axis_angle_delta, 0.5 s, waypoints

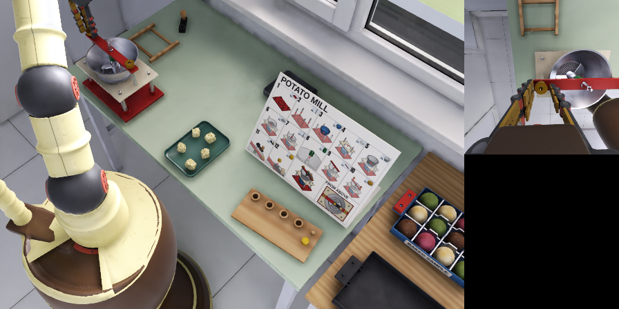R 630 353 235, -1 1 -100, -40 -92 0, 37. Base. Camera -286 -476 1254, 50 18 -85, 33 -94 0

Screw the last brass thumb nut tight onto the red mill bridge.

position: 0.1 -0.1 0.1; rotation: 0.01 -0.01 1.00 68.7
base: 0.0 0.0 0.0
